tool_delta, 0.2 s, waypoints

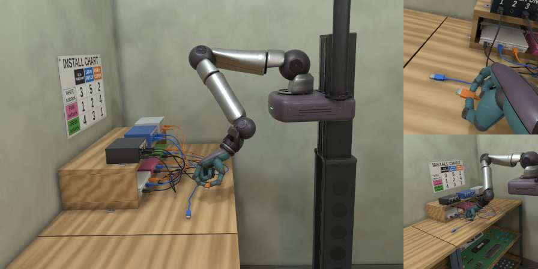R 0 442 1148, -9 88 -47, -98 0 20, 4, tips 18 33 106, 18 60 108, 7 44 64, -10 41 57, -21 40 52. Base. Camera 496, -1 22 97, 100 5 0

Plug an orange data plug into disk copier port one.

R489508437489498519496t501510495i502489494m500501499r500500500l500500500 B500500500
